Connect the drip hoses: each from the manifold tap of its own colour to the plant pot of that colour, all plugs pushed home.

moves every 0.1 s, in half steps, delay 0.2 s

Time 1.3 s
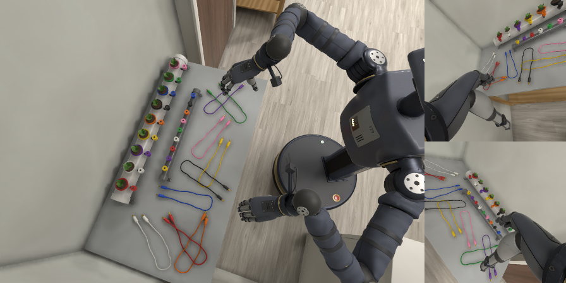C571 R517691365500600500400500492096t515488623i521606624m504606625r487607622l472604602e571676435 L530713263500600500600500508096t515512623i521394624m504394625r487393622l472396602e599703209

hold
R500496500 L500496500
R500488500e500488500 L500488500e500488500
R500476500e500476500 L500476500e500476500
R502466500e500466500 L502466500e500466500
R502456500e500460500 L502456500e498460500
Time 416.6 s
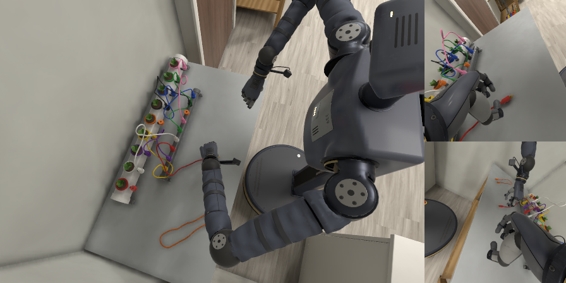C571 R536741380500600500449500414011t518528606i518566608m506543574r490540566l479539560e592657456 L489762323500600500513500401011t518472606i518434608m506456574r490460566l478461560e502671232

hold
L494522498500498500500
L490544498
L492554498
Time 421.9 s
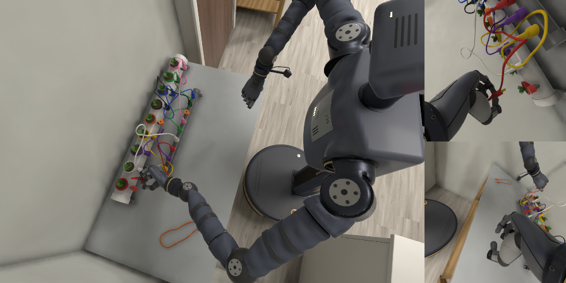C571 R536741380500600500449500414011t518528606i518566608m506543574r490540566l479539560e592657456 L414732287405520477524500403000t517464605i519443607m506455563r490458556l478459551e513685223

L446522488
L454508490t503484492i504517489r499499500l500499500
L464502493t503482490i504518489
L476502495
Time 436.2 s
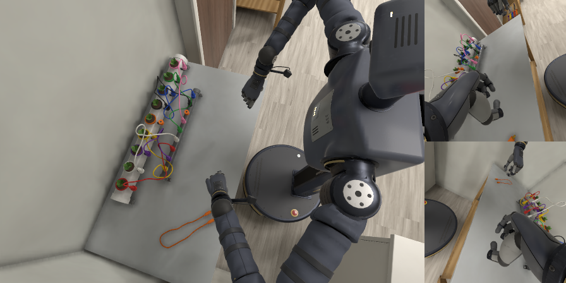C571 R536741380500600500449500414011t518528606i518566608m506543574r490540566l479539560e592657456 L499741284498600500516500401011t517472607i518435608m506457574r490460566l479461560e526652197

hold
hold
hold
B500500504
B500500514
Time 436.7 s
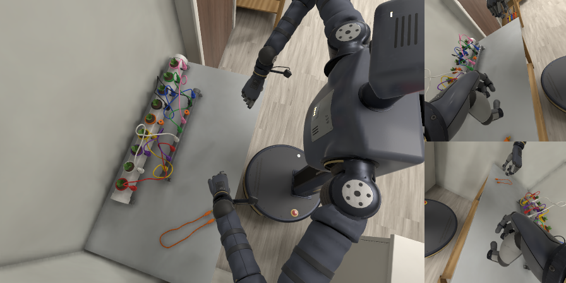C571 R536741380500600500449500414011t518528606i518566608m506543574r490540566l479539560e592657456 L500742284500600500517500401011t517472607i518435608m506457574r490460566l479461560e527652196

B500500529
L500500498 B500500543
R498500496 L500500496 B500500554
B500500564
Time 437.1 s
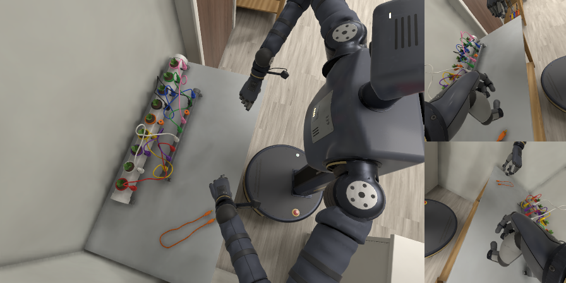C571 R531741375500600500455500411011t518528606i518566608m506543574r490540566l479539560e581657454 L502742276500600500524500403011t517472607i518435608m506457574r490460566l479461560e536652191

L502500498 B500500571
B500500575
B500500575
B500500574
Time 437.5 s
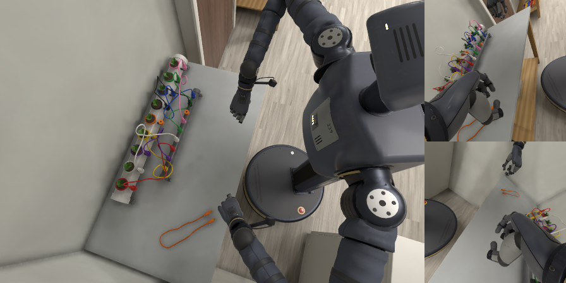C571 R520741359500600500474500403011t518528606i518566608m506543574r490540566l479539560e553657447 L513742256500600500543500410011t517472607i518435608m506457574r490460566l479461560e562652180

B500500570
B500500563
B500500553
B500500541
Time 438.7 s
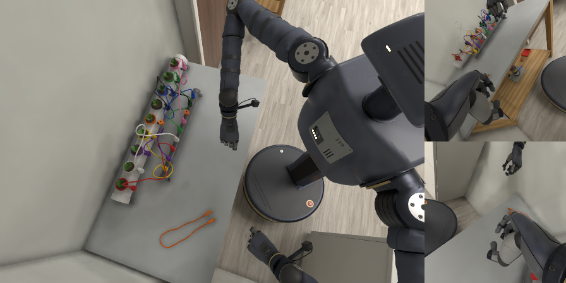C571 R511741333500600500504500400011t518528606i518566608m506543574r490540566l479539560e517657427 L534742233500600500568500426011t517472607i518435608m506457574r490460566l479461560e604652174

hold
R489504478500496500500
R478506451500494500500
R465510423500490500500
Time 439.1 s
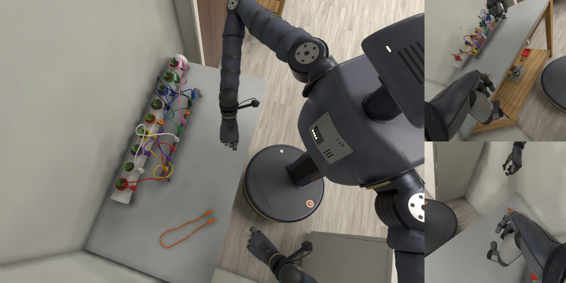C571 R510741332500600500505500400011t518528606i518566608m506543574r490540566l479539560e515658426 L534742233500600500568500426011t517472607i518435608m506457574r490460566l479461560e604652174

R458512407500486500500
R454512400500482500500
R454512400500484502500
R454512400500484502500
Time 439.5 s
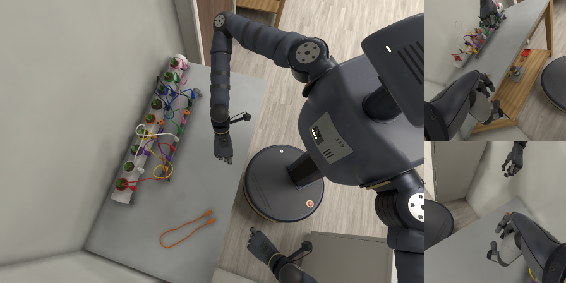C571 R502744313501600500515500401011t518528606i518566608m506543574r490540566l479539560e501665410 L534742233500600500568500426011t517472607i518435608m506457574r490460566l479461560e604652174

R456514402498484500500t499496500i499504500e450518396
R454514402498484500500t499492501i499508500
R454514402500484502500t499493500
R456512400500484502500
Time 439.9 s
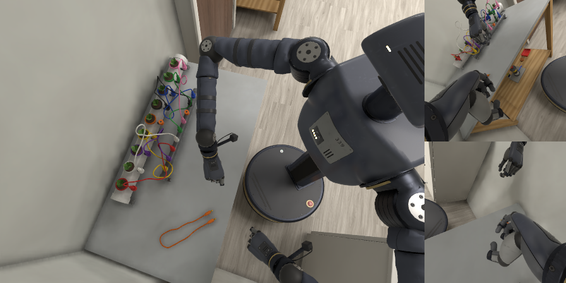C571 R492747292501600500526500404017t517524606i517569608m506543574r490540566l479539560e490670388 L534742233500600500568500426011t517472607i518435608m506457574r490460566l479461560e604652174

R456514402498484500500
R456522404498484500500
R459534411500486502500
R470546435500488502500
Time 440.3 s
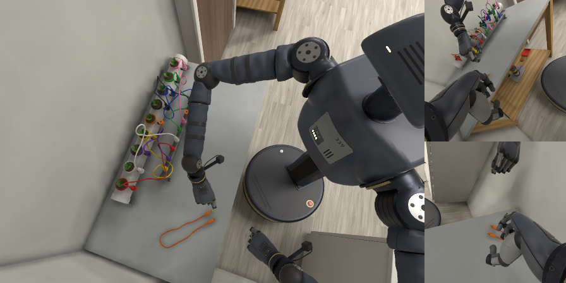C571 R483750271501600500538500408023t516520606i517574608m506543574r490540566l479539560e488677364 L534742233500600500568500426011t517472607i518435608m506457574r490460566l479461560e604652174

R481552463500492502500
R491544486
R496528498
R496516502
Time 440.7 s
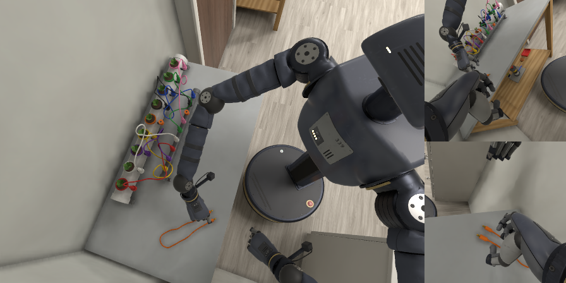C571 R479760260501600501544500410023t516520606i517574608m506543574r490540566l479539560e492684349 L534742233500600500568500426011t517472607i518435608m506457574r490460566l479461560e604652174

R498508500
hold
hold
hold
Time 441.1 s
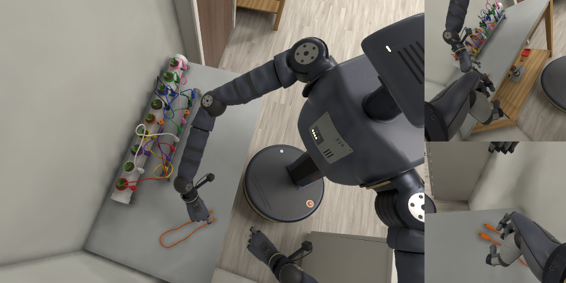C571 R478762260500600500544500410023t516520606i517574608m506543574r490540566l479539560e493685348 L534742233500600500568500426011t517472607i518435608m506457574r490460566l479461560e604652174

R500500502
R500504502500498500500t499497501i499504500
R498524502500492500500t499496501
R496544502500486500500e519520469
R498552502t500498500e521522467
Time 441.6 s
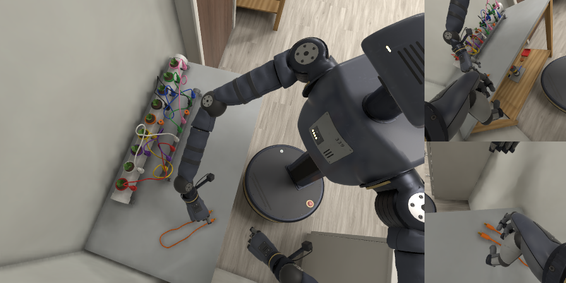C571 R478764261500600500546500411027t516518607i516576608m506543574r490540566l479539560e493686347 L534742233500600500568500426011t517472607i518435608m506457574r490460566l479461560e604652174

R500546502e519520473
R500538500e517518479
R498528500
R500520500
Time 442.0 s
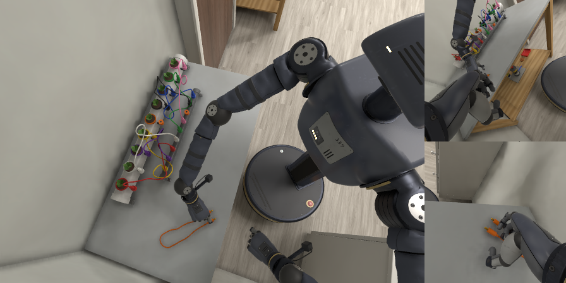C571 R478774261500600500550500413029t516516607i516577608m506543574r490540566l479539560e498690341 L534742233500600500568500426011t517472607i518435608m506457574r490460566l479461560e604652174

R500512500
R502508500
hold
Rt501504500i501496500
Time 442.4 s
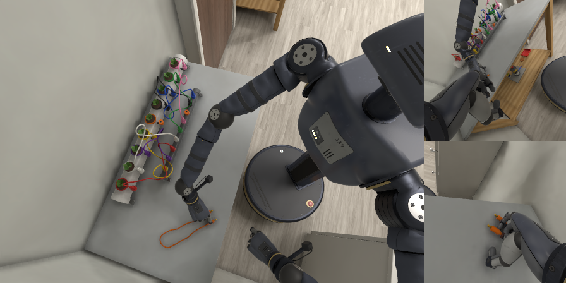C571 R478777261500600500550500413029t516516607i516577608m506543574r490540566l479539560e499692339 L534742233500600500568500426011t517472607i518435608m506457574r490460566l479461560e604652174

R500504502500498500500t501505499i501495500
hold
R500502502500500500500t500504500i500495500
R500502502i500495500
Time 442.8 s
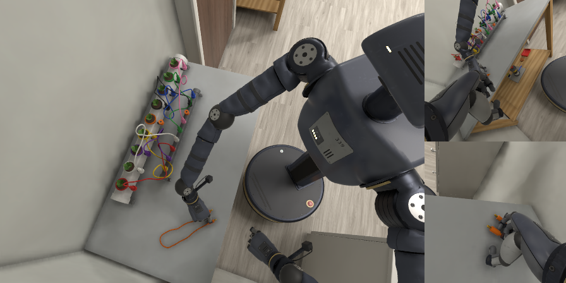C571 R478777261500600500550500414023t517520606i517573607m506543574r490540566l479539560e499692339 L534742233500600500568500426011t517472607i518435608m506457574r490460566l479461560e604652174

hold
Rt500501500i500496501
Rt501503500i501496501
Rt501504500i501496501
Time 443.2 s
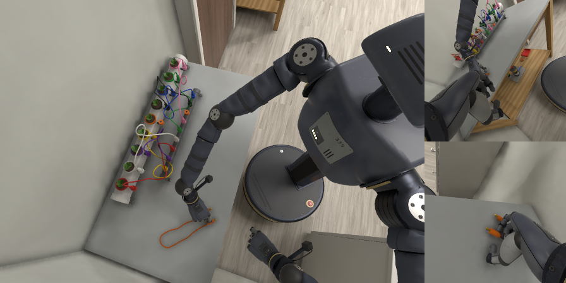C571 R478777261500600500550500413018t516523606i517568607m506543574r490540566l479539560e499692339 L534742233500600500568500426011t517472607i518435608m506457574r490460566l479461560e604652174

Rt501504500i501495500
Rt500504500i500495500
Rt500503500i500495500
Rt500503500i500496501
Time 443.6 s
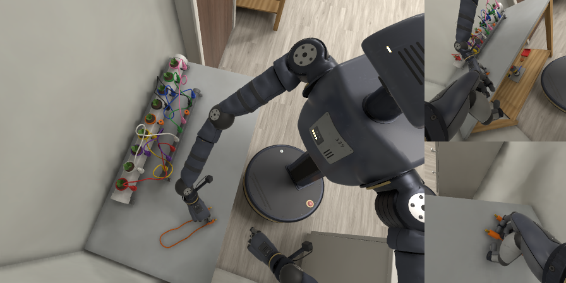C571 R478777261500600500550500413011t517527606i518562607m506543574r490540566l479539560e499692339 L534742233500600500568500426011t517472607i518435608m506457574r490460566l479461560e604652174

Rt500503500i500496501
Rt500504500i500495500
Rt500504500i500495500
Rt500501500i500499500
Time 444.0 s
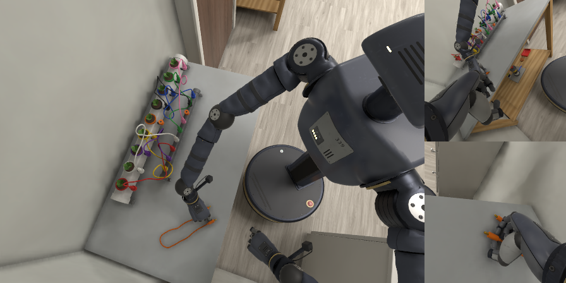C571 R478777261500600500550500413004t517531607i518558608m506543574r490540566l479539560e499692339 L534742233500600500568500426011t517472607i518435608m506457574r490460566l479461560e604652174

Rt501506496i501494496m500500499r500500499l500500499
Rt502513492i503488492m500500497r500500497l501500497
Rt503518490i504483489
Rt502516491m500500497r500500497
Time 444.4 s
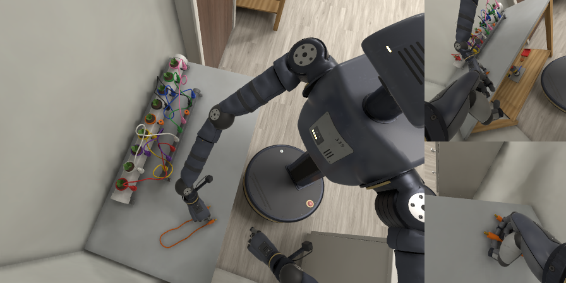C571 R478777261500600500550500413001t518534605i519557607m506543573r490540565l479539559e499692339 L534742233500600500568500426011t517472607i518435608m506457574r490460566l479461560e604652174

Rt502517491i504483490m500500497r500500497l501500497
Rm500500497
Rm500500497r500500497
Rm500500497r500501497l500500498
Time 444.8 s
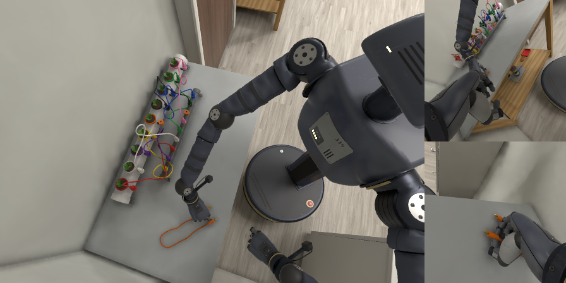C571 R478777261500600500550500413000t518535605i519556607m506543569r490540561l479539555e499692339 L534742233500600500568500426011t517472607i518434608m506457574r490460566l479461560e604652174

R500500500
R500490502m500500497r500501497l500501498
R498478506
R497462516498506504500
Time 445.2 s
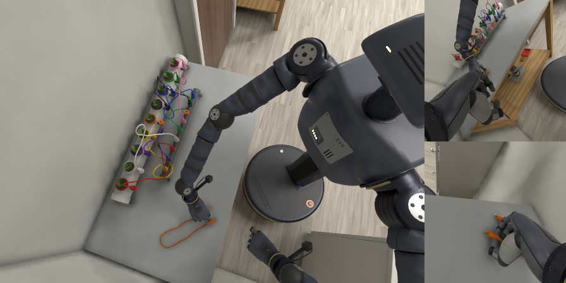C571 R478777261500600500550500413000t518535605i519556607m506544565r490541558l479539553e499692340 L534742233500600500568500426011t517472607i518435608m506457574r490460566l479461560e604652174

R497450532496512506500m500501498r499501499l500501499
R498442554494518510500
R499440572495524514500e465444621
R499444584493526518500m500501500r500501499l500501499e475434625
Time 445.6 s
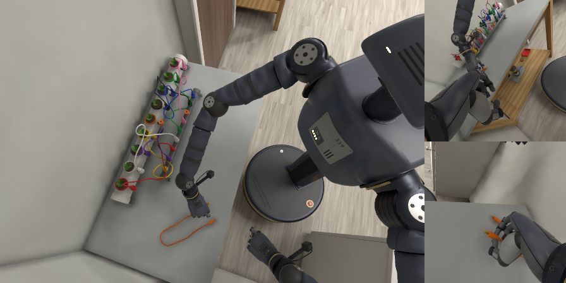C571 R477767268495600498543500410001t518535605i519556607m506544563r490542557l479541551e492686356 L534742233500600500568500426011t517472607i518435608m506457574r490460566l479461560e604652174

R503448592493528520500
R506454596493526522500
R504458598493524522500
R502462598493524524500
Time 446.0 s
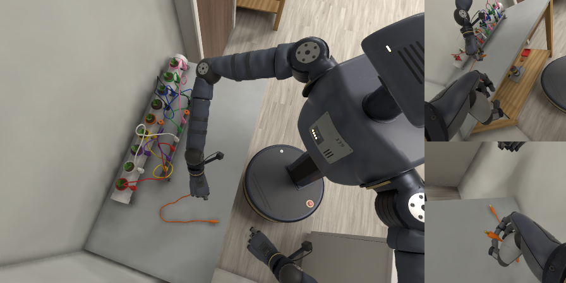C571 R476756287479598496524501403001t518535605i519556607m506545563r490543556l478542551e490673382 L534742233500600500568500426011t517472607i518435608m506457574r490460566l479461560e604652174

R500466600495524528500
R498468598497522530500
R498468596499522532500
R498470594501520534500
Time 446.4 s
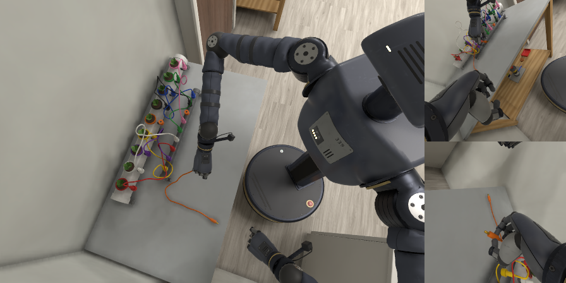C571 R475748308459591497507500400001t518535605i519556607m506545563r490543556l478542551e502673407 L534742233500600500568500426011t517472607i518435608m506457574r490460566l479461560e604652174

R496474594501518534500
R495476592501518534500
R495478590503516534500
R495480588505516536500
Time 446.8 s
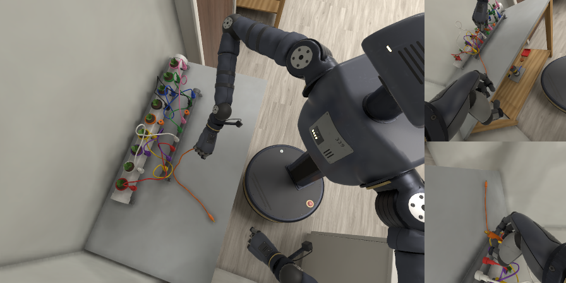C571 R474741329439579504493500400001t518535605i519556607m506545563r490543556l478542551e516670423 L534742233500600500568500426011t517472607i518435608m506457574r490460566l479461560e604652174

R493484588505514536500
R493488586505514536500
R493490584507512536500
R491494580507512538500
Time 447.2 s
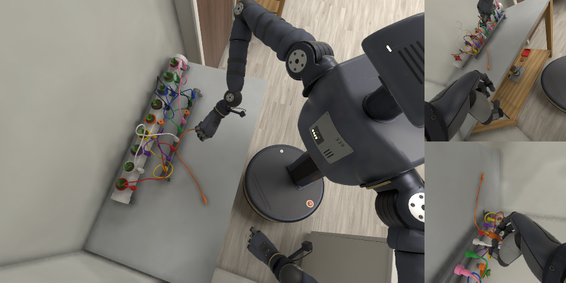C571 R472737348422561514482500402001t518535605i519556607m506545563r490543556l478542551e526663432 L534742233500600500568500426011t517472607i518435608m506457574r490460566l479461560e604652174

R489500580509510538500
R487508577509510536500
R485516573509510536500
R480536561509508532500
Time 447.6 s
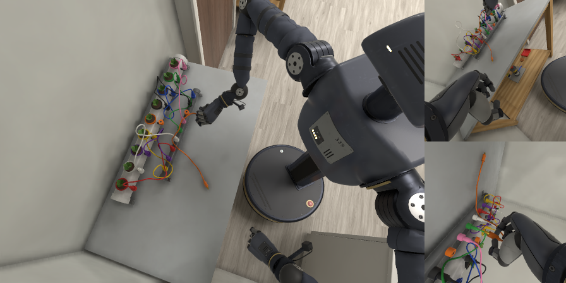C571 R470736366410537524474500403001t518535605i519556607m506545563r490543556l478542551e529660434 L534742233500600500568500426011t517472607i518435608m506457574r490460566l479461560e604652174

R472556547509506526500e491558480
R457554534507504518500
R445540524
R445526518
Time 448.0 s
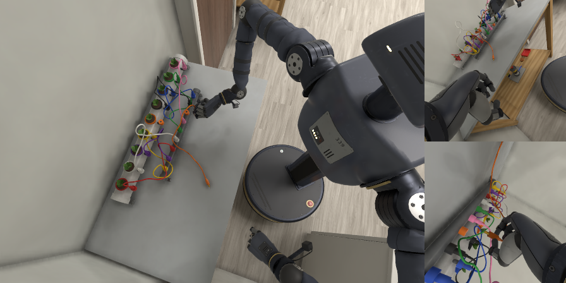C571 R463745377406518529470500405001t518535605i519556607m506545563r490543556l478542551e528669431 L534742233500600500568500426011t517472607i518435608m506457574r490460566l479461560e604652174

R450514514t502516491i504482488r500501500
R462506511
R474502509
R486502505
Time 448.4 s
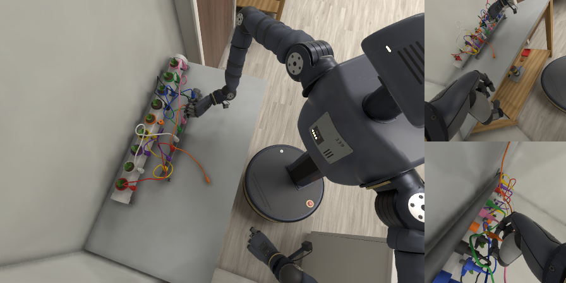C571 R453749380406517530470500405001t518535605i519556607m506545563r490543556l478542551e526672429 L534742233500600500568500426011t517472607i518435608m506457574r490460566l479461560e604652174

R494504502
R500504500
hold
R502502500
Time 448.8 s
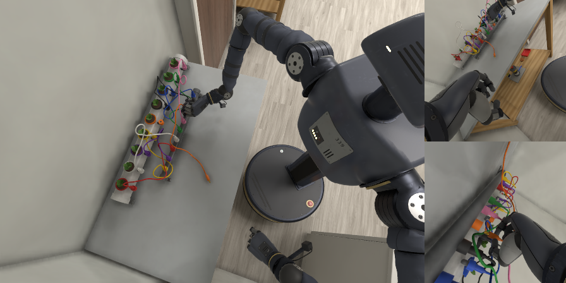C571 R451750381406517530470500405001t518535605i519556607m506545563r490543556l478542551e526673429 L534742233500600500568500426011t517472607i518435608m506457574r490460566l479461560e604652174

hold
R500500500
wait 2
R498506494
R497512486
